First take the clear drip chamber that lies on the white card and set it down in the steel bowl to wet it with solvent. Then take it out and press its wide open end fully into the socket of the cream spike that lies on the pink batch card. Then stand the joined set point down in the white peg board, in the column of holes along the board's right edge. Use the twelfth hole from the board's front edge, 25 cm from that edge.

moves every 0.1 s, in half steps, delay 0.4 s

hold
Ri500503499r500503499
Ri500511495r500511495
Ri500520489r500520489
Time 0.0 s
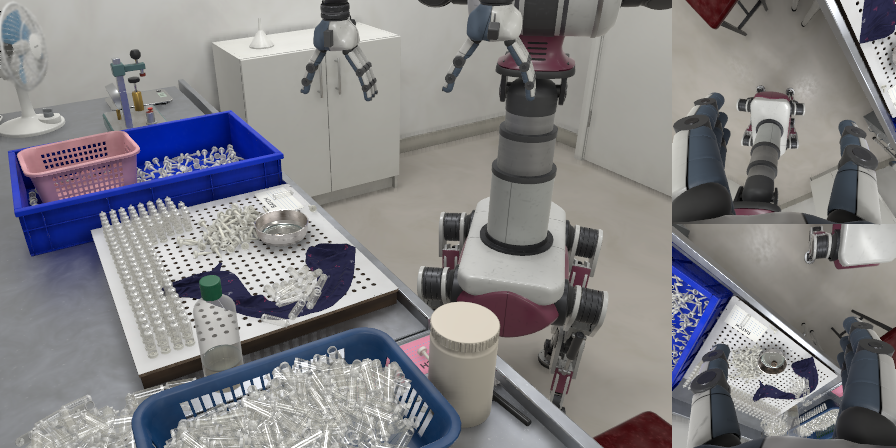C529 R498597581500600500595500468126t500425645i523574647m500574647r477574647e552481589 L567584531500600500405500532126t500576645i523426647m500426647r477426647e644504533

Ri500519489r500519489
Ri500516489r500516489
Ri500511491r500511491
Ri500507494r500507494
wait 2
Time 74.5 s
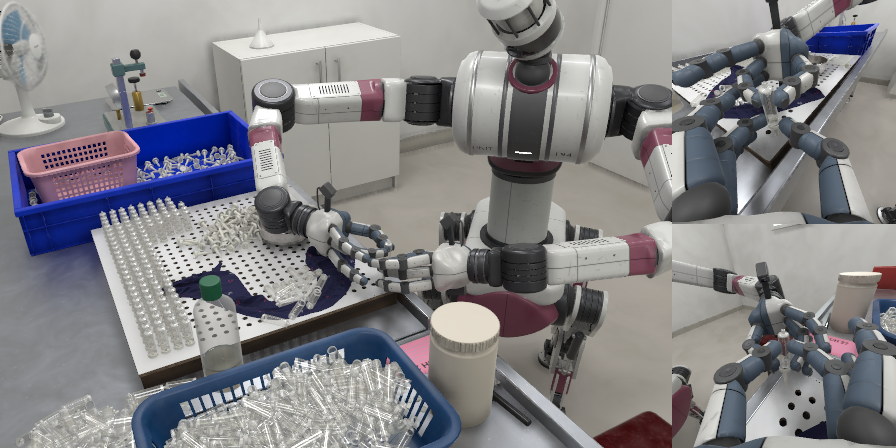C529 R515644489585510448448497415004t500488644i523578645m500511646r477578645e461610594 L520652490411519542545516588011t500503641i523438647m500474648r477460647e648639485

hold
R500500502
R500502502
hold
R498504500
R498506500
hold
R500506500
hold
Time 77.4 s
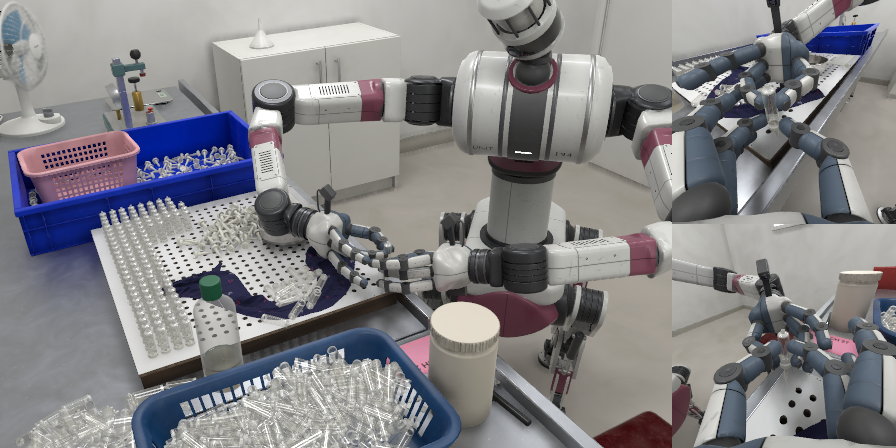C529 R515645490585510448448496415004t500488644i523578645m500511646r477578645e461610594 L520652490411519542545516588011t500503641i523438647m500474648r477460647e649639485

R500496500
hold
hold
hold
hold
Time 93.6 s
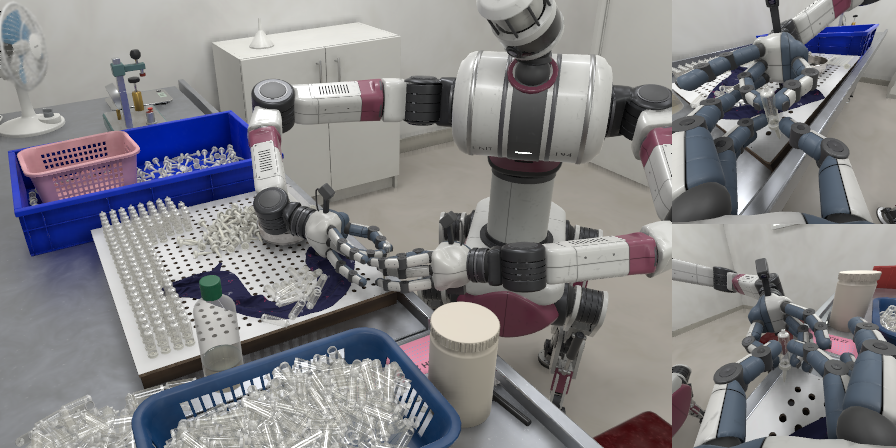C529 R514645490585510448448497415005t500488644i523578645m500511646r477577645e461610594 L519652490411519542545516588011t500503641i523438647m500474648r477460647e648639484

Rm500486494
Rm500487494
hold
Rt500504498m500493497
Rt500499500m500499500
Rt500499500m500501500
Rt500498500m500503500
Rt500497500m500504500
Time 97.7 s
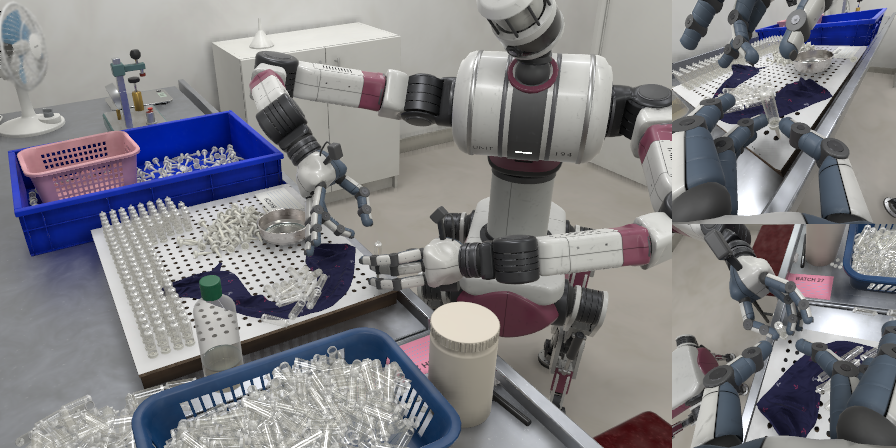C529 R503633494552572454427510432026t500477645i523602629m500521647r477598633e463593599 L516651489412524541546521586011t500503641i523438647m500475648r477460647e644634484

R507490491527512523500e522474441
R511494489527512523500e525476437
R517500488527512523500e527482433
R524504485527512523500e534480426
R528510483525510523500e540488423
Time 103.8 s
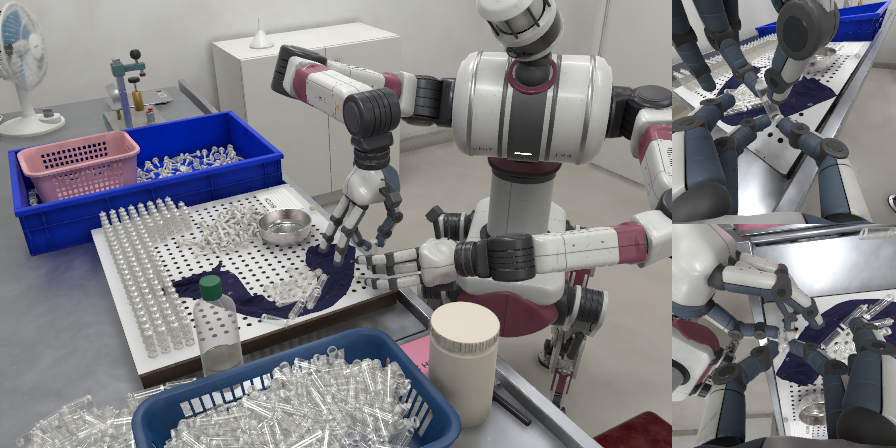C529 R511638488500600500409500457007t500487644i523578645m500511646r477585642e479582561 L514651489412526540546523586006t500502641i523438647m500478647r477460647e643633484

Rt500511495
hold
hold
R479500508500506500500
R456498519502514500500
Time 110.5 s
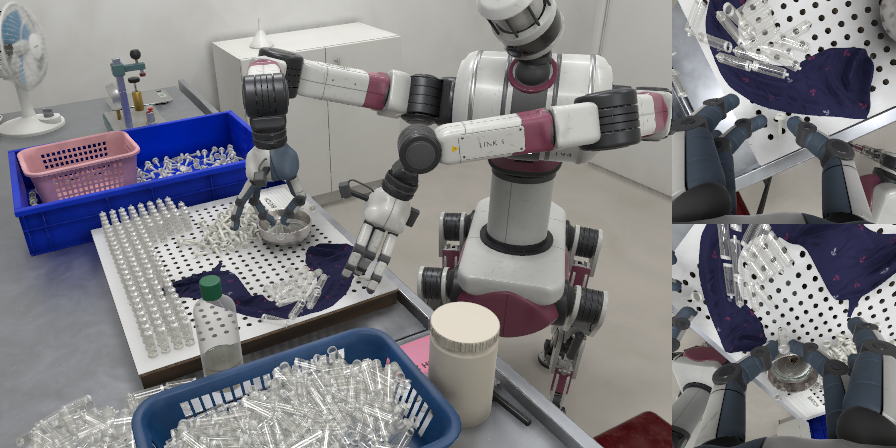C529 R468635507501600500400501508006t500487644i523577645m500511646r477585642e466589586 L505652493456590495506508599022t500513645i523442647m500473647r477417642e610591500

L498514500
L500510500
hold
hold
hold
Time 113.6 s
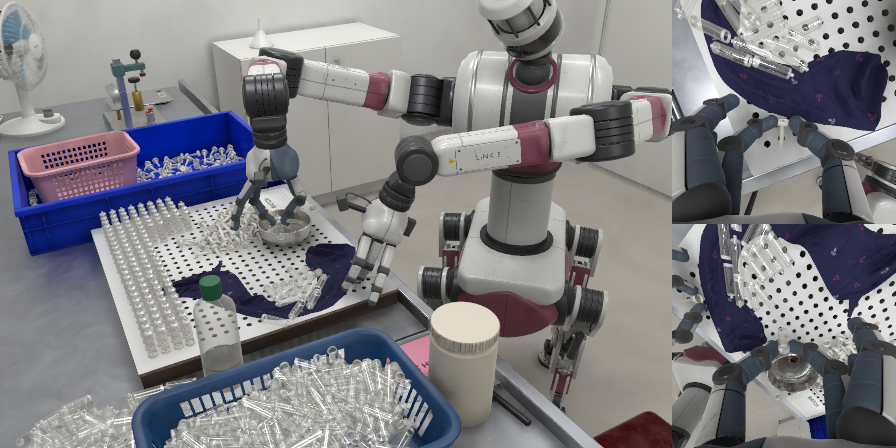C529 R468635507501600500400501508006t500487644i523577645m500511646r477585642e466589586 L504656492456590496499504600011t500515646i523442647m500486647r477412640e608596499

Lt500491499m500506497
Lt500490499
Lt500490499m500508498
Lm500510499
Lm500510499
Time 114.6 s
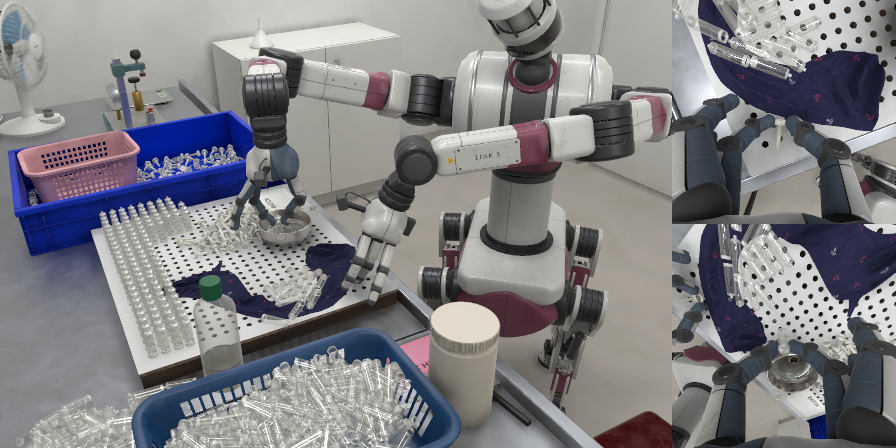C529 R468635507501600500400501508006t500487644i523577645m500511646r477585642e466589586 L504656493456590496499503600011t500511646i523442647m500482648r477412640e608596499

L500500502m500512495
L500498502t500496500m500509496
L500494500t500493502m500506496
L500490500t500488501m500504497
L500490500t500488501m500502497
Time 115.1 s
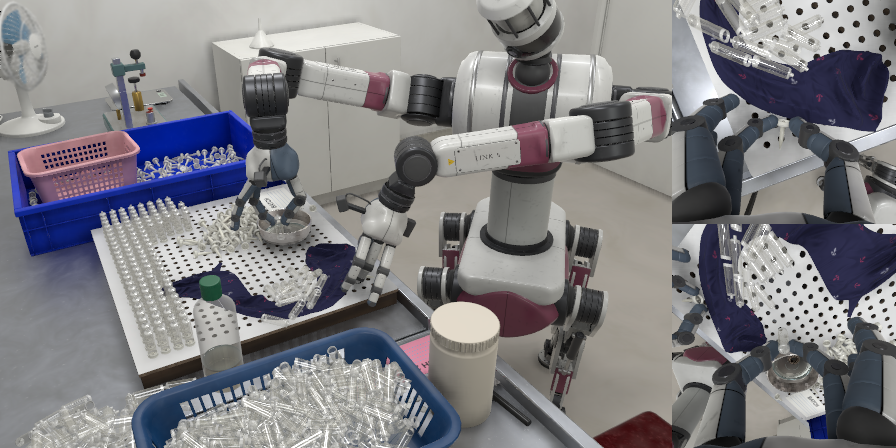C529 R468635507501600500400501508006t500487644i523577645m500511646r477585642e466589586 L504657492456590496499504600011t500515643i523442647m500486647r477412640e608596499

L500490500
L500488500
L500488500
hold
L500498500
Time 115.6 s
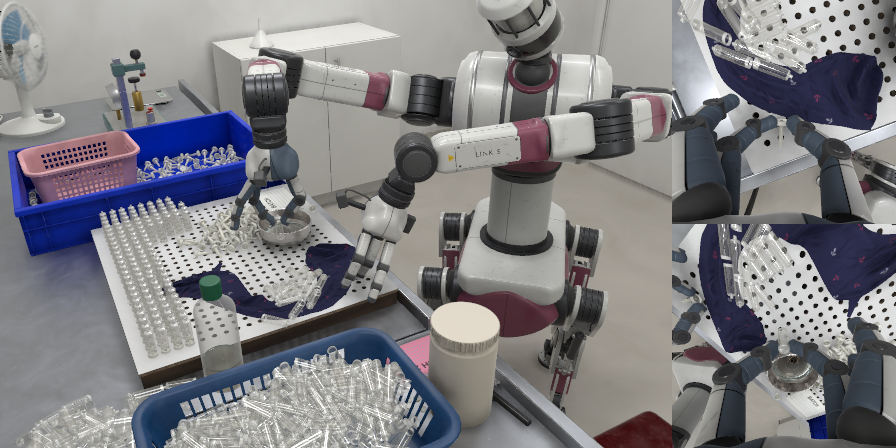C529 R468635507501600500400501508006t500487644i523577645m500511646r477585642e466589586 L504655492456590496499504600010t500511647i523442647m500484646r477412640e608595500

hold
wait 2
L502498498499500508500
L504498498498500518500
L509496495499502526500
L509496495499502530500e556504463
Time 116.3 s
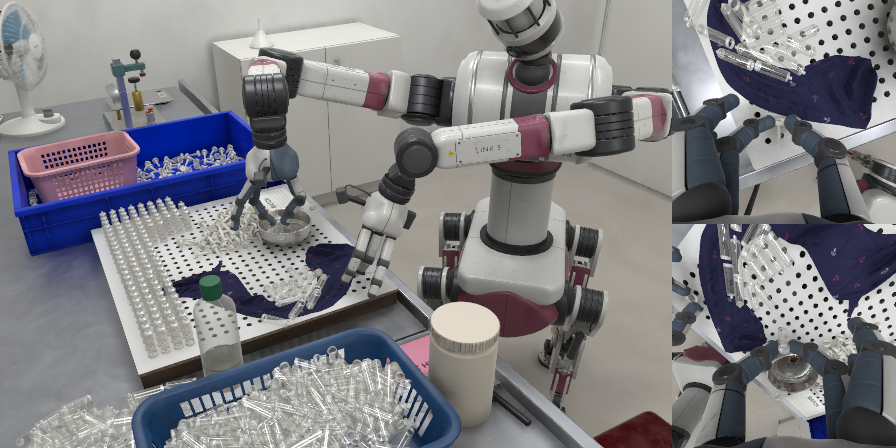C529 R468635507501600500400501508006t500487644i523577645m500511646r477585642e466589586 L504653492456590496499504600009t500509647i523442647m500482646r477412640e608594500

L509496495498502532500e556506465
L509496495498504532500
L509498495498504532500
L509498495498502532500
L510496497500502532500
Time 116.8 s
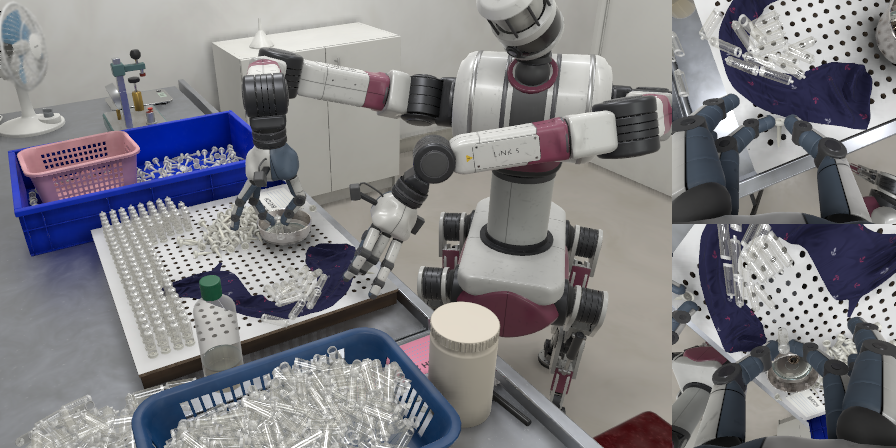C529 R468635507501600500400501508006t500487644i523577645m500511646r477585642e466589586 L505652491442581495499505600009t500509647i523442647m500482646r477412640e617593494

L510496497500504532500
L508500497500504534500
L508500497498502534500
L507502495498502534500
L505502493498502534500
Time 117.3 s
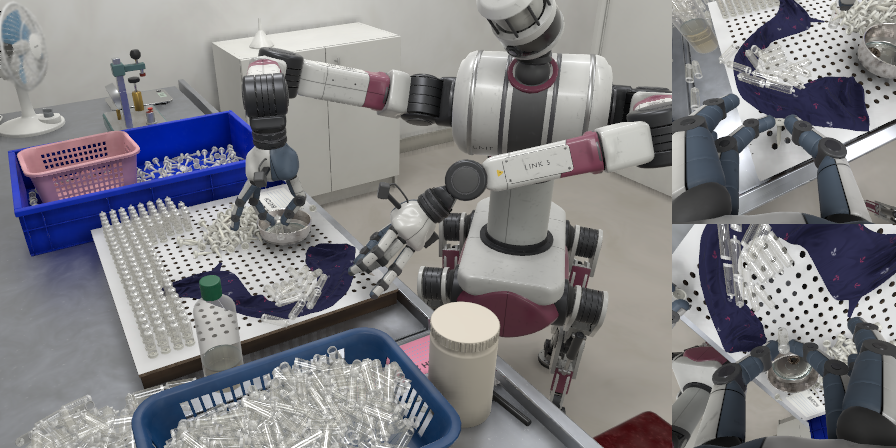C529 R468635507501600500400501508006t500487644i523577645m500511646r477585642e466589586 L507650490421561495499507600009t500509647i523442647m500482646r477412640e629595488

L506506495498502534500
L506510495498502532500
L504510498497502528500
L504508496496500521500
L502506498497500512500
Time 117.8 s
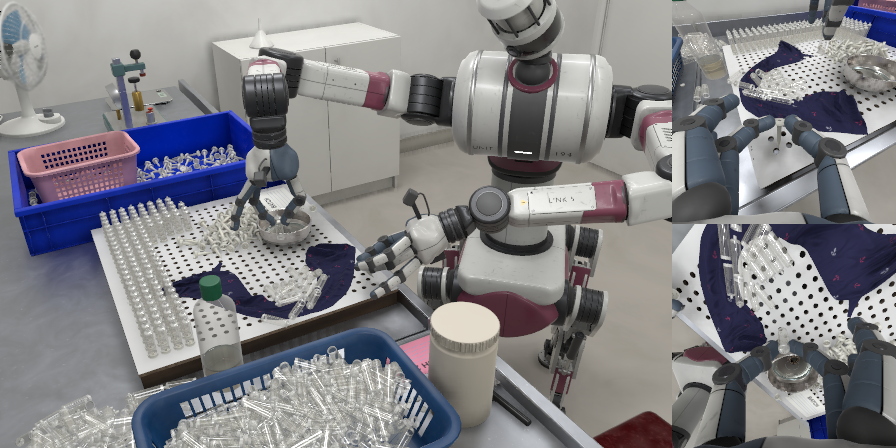C529 R468635507501600500400501508006t500487644i523577645m500511646r477585642e466589586 L508650490406535497500508600009t500509647i523442647m500482646r477412640e641619482

hold
hold
hold
L500500500
hold
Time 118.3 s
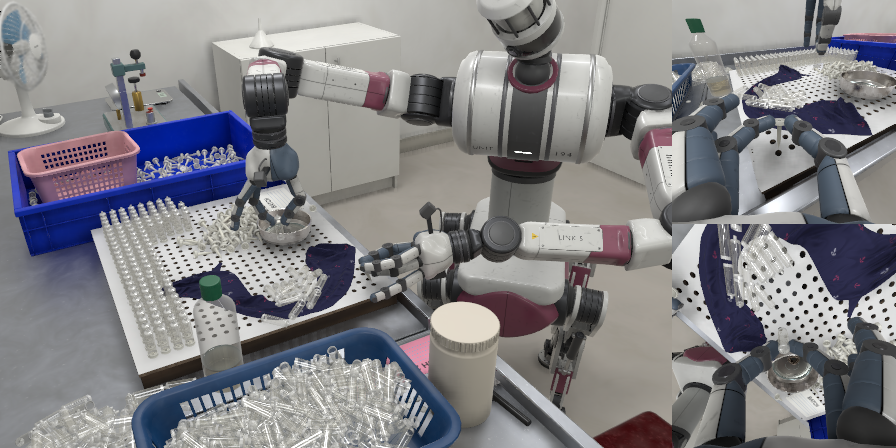C529 R468635507501600500400501508006t500487644i523577645m500511646r477585642e466589586 L509651489401515498499511599009t500509647i523442647m500482646r477412640e646641486

hold
L502504500e500514504
L502506500e503518506
L504508500e503516506
L502506500e502512504
L502506500e502512504
L502506500
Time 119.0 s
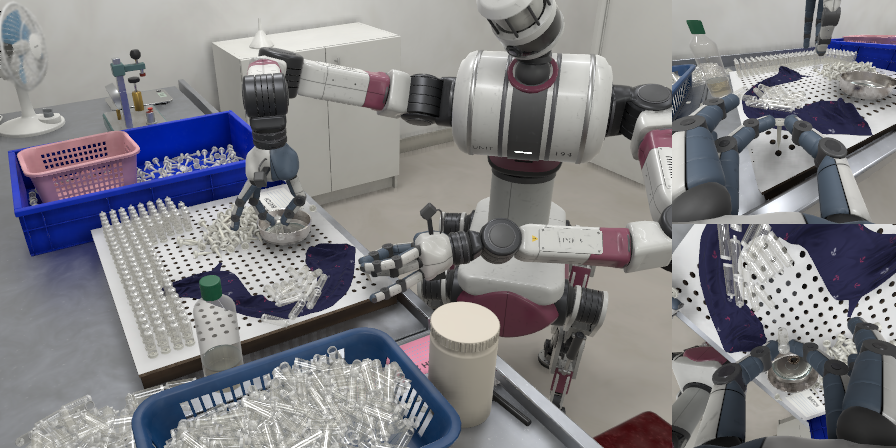C529 R468635507501600500400501508006t500487644i523577645m500511646r477585642e466589586 L509651489401514498499511599009t500509647i523442647m500482646r477412640e646643486

L504504500
L502504500
hold
L500502500
hold
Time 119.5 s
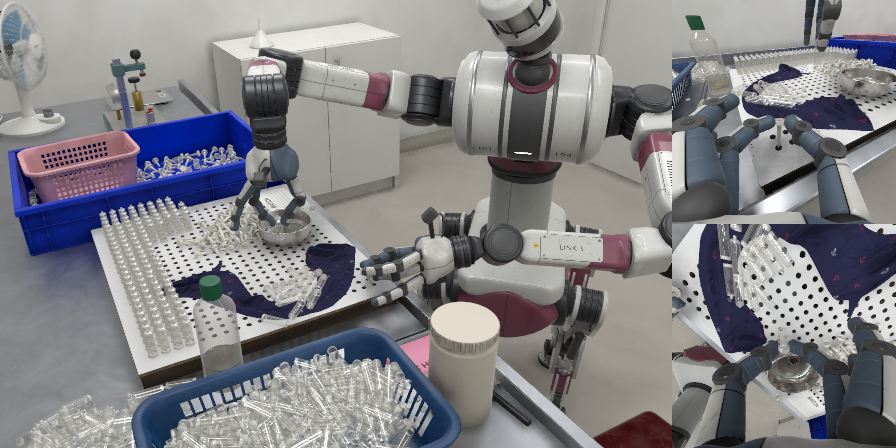C529 R468636507501600500400501508006t500487644i523577645m500511646r477585642e466589586 L510653489401514498499510599009t500509647i523442647m500482646r477412640e647646487

hold
hold
L502504500e501512506
L502506500e503518508
L504508500
L504508500
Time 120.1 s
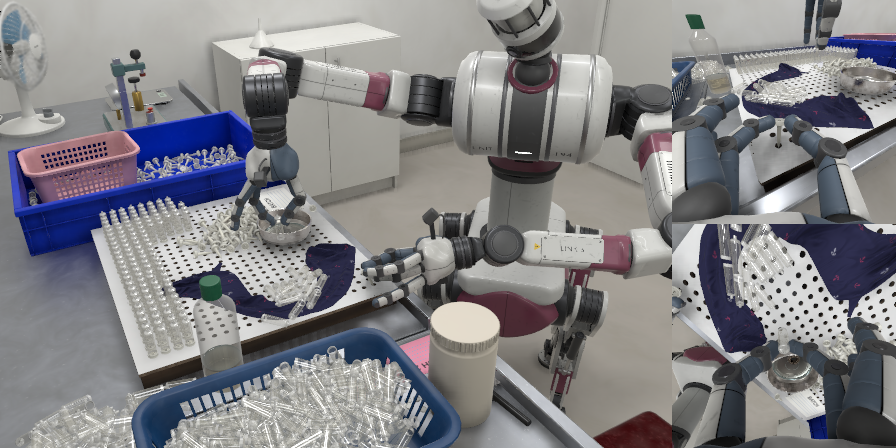C529 R468635507501600500400501508006t500487644i523577645m500511646r477585642e466589586 L510654489401514498499511599009t500509647i523442647m500482646r477412640e648647488

L504508500
L504508500
L504508498
L504508500e505514507
L504508500e503518510
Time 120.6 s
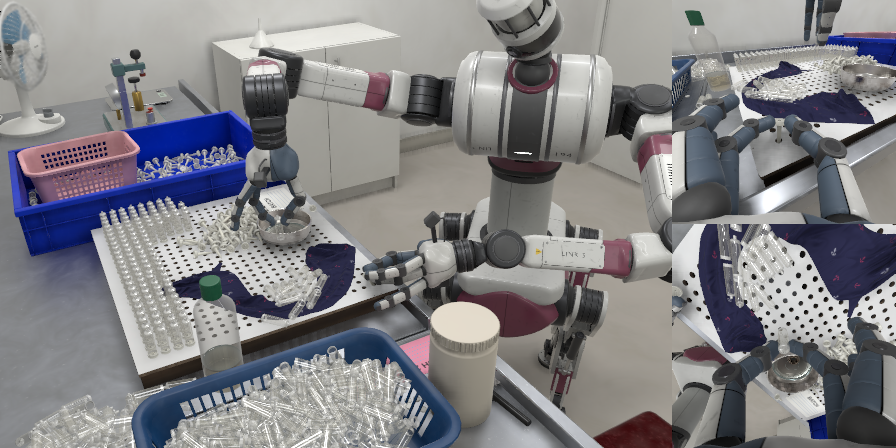C529 R468635507501600500400501508006t500487644i523577645m500511646r477585642e466589586 L511655489401514498499511599009t500509647i523442647m500482646r477412640e648649489

L502506500
hold
hold
hold
hold
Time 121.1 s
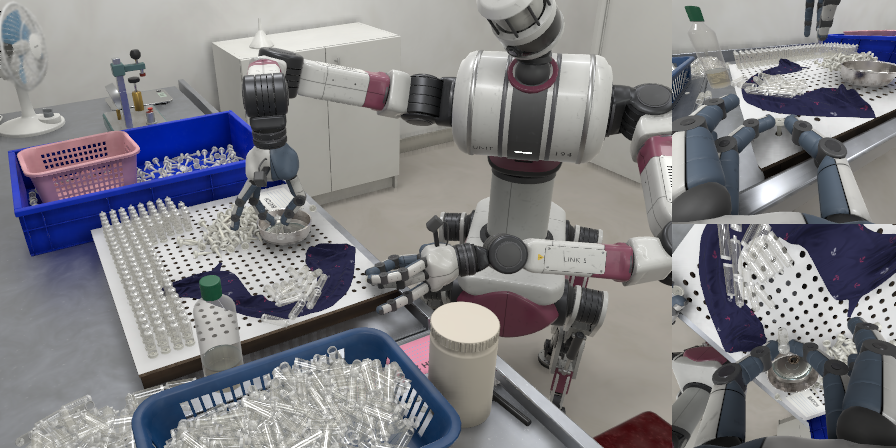C529 R468635507501600500400501508006t500487644i523577645m500511646r477585642e466589586 L512657489401514498499511599009t500509647i523442647m500482646r477412640e649652490

hold
Lt500514500m500490500
Lt500510498m500492499
Lt500509497m500492499
Lt500508499m500490501
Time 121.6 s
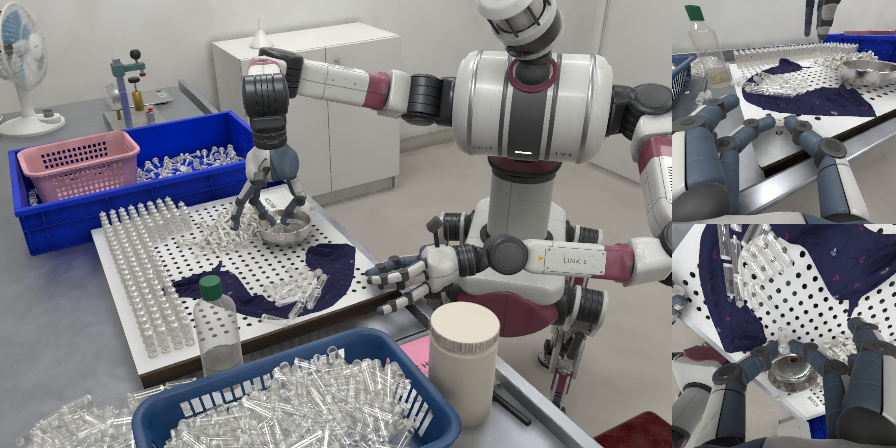C529 R468635507501600500400501508006t500487644i523577645m500511646r477585642e466589586 L512657489401514498499511599009t500509647i523442647m500483646r477412640e649652490

Lt500504500m500493502
Lt500502500
hold
hold
hold
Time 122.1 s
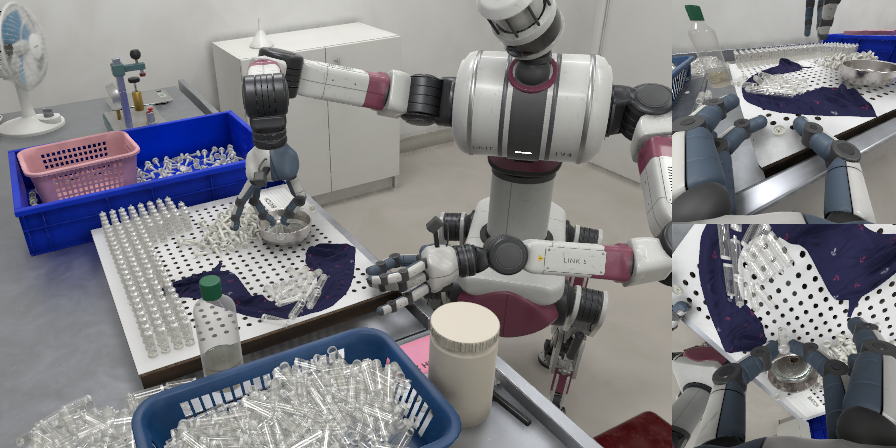C529 R468635507501600500400501508006t500487644i523577645m500511646r477585642e466589586 L512657489401514498499511599032t500521646i523442647m500471646r477412640e649652490

R523502489500500502500
R546504477
R566506464502500504500 L502500500
R574508459
R580510459500500502500
R580510459498500502500e523488451
R580508459500500504500e526494445
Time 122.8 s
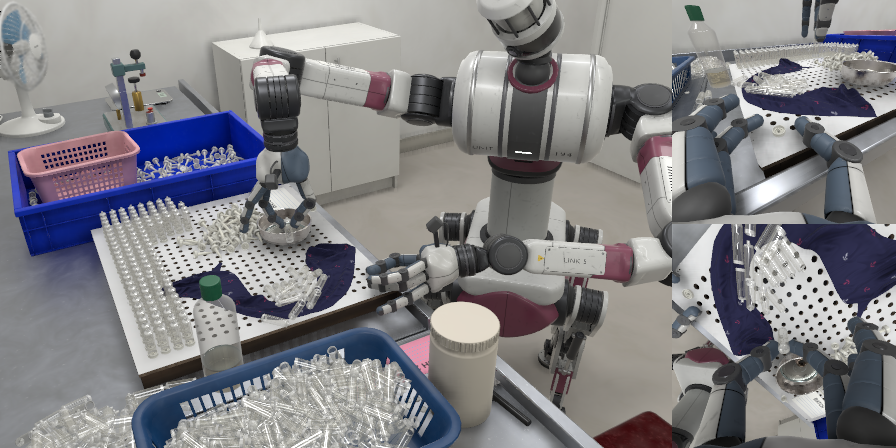C529 R474636504500600500400500508006t500487644i523577645m500511646r477585642e467587584 L512657489401514498499511599036t500522645i523442647m500468647r477412640e649652490

R580510459
R574512463500500502500
R565520472
R548524482
R535528490498500500500
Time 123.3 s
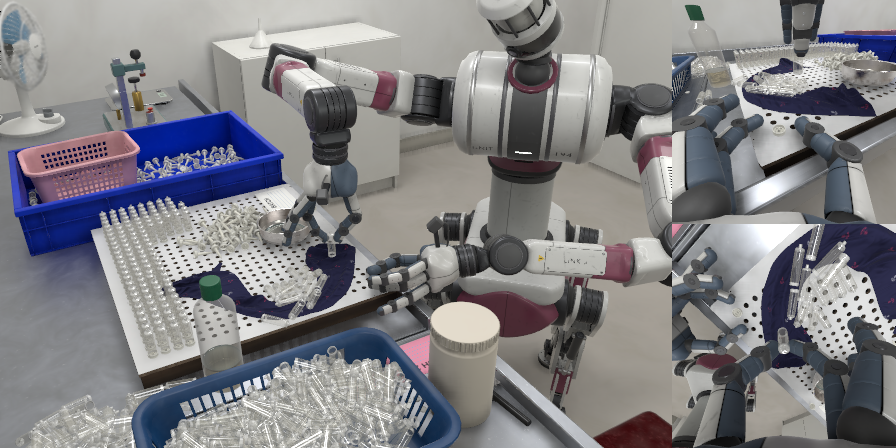C529 R494638493496600501400496508006t500487644i523577645m500511646r477585642e473584570 L512657489401514498499511599036t500522645i523442647m500468647r477412640e650653490

R526528495
R522526498
R514516498
hold
hold
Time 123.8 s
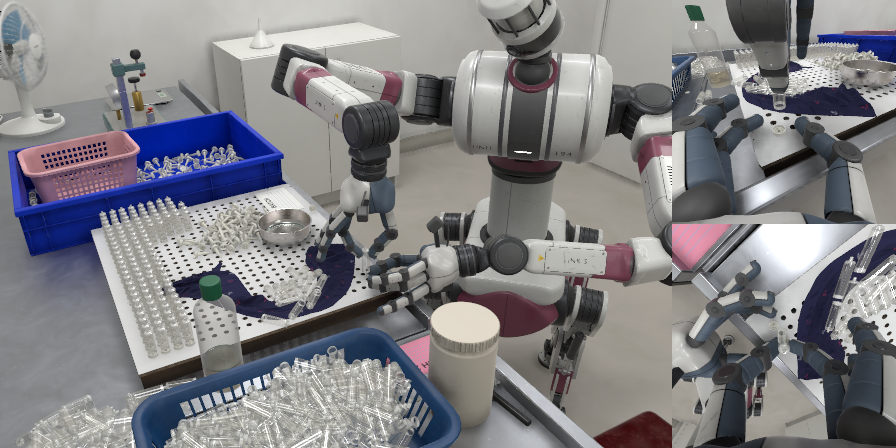C529 R508644488495600501400495508006t500487644i523577645m500511646r477585642e479582560 L512657489401514498499511599036t500522645i523442647m500468647r477412640e650652490

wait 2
R496502500499500492500
R494504503498500486500e483520512
R494504503498500484500
R496506500498502484500
R498504500 L500498500
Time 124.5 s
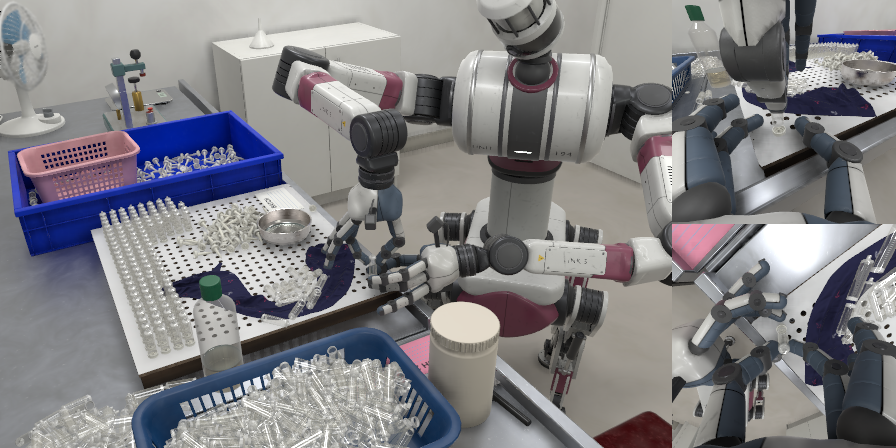C529 R510647488495600501400495508006t500487644i523577645m500511646r477585642e479583559 L512657489401514498499511599036t500522645i523442647m500468647r477412640e650652490

R498504500500500496500
R500504500
hold
hold
hold
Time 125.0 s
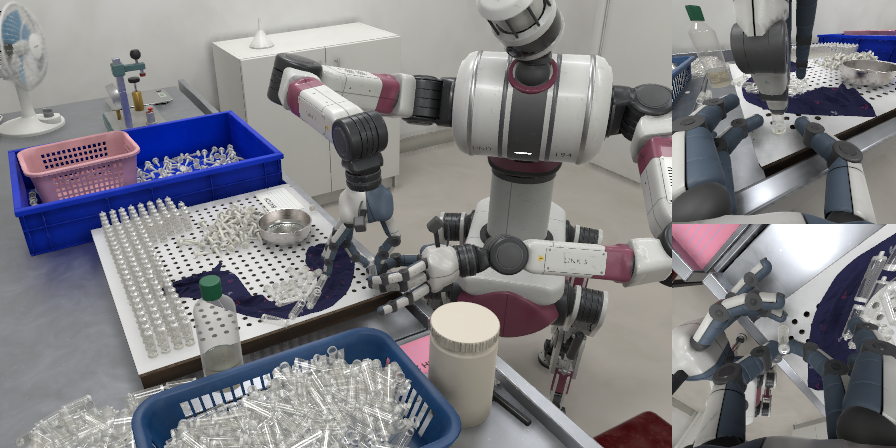C529 R510648488507600499401507508006t500487644i523577645m500511646r477585642e476587562 L512657489401514498499511599036t500522645i523442647m500468647r477412640e650653490

hold
R500502500
hold
R500504500
R500504500
hold
R500502500
hold
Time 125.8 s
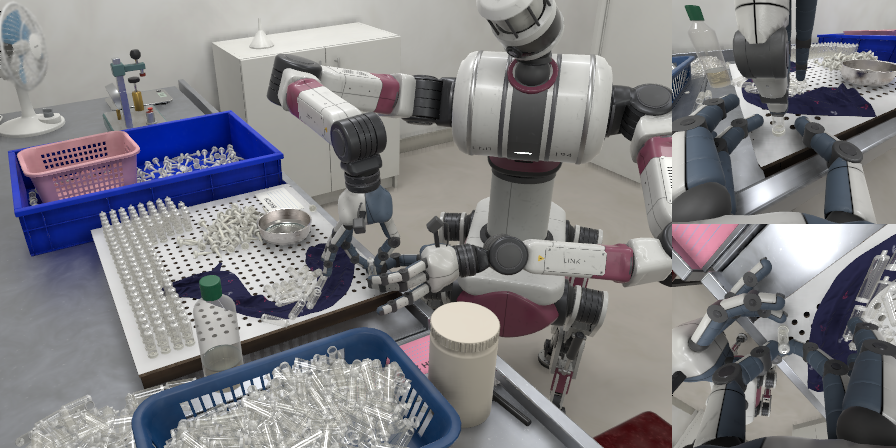C529 R510649488507600499401507508006t500487644i523577645m500511646r477585642e476587562 L512657489401514498499511599036t500522645i523442647m500468647r477412640e649653490

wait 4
R498500500
hold
R500500500500500504500
R502500500501500508500
R506500499501500512500
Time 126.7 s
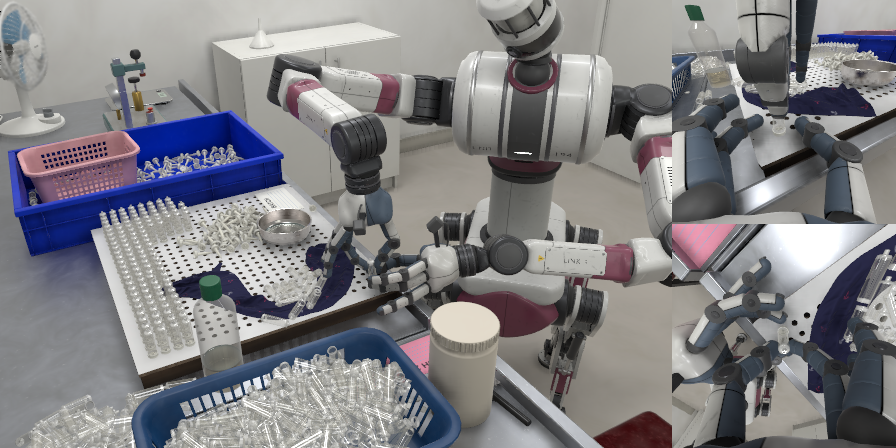C529 R510649488507600499401507508006t500487644i523577645m500511646r477585642e476588562 L512657489401514498499511599036t500522645i523442647m500468647r477412640e649653490

R506500499501500512500
R506502499501500512500
R504502500501500510500
R502502500501500506500
hold
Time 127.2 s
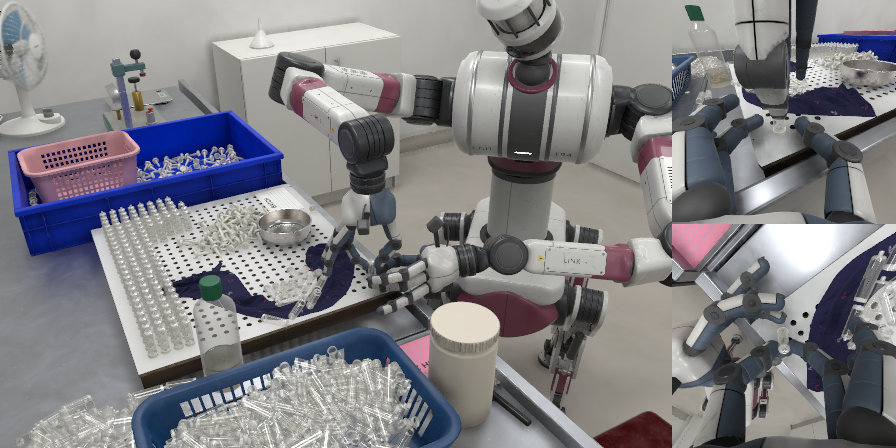C529 R510649488501600500400501508006t500487644i523577645m500511646r477585642e477586561 L512657489401514498499511599036t500522645i523442647m500468647r477412640e649653490

hold
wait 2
Rm500479489
R500504500m500478489
hold
Rm500478488
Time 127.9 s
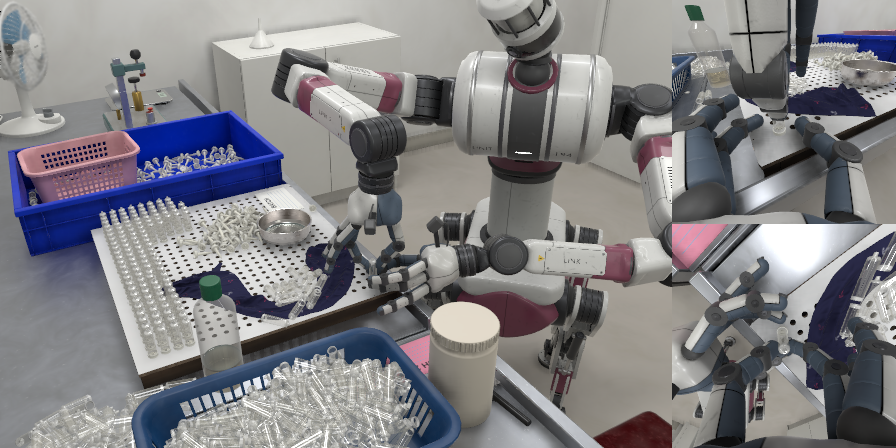C529 R510649488496600501400496508006t500487644i523577645m500511646r477585642e479584559 L512657489401514498499511599036t500522645i523442647m500468647r477412640e649653490

R500506500
hold
R500508500t500512495m500478488
Rm500477488
hold
Rt500513495m500476487
hold
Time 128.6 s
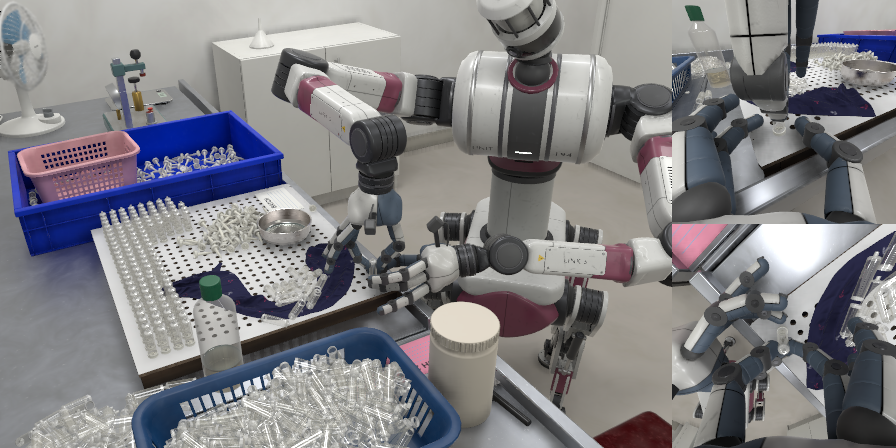C529 R510649488496600500400496508006t500487644i523577645m500511646r477585642e479584559 L512657489401514498499511599036t500522645i523442647m500468647r477412640e649653490

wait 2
Rt500520490i500501500m500466478
Rt500523488m500462474
R500508500t500524488
R500510500t500523488m500462474
Ri500499500
R500512500
hold
R500514500
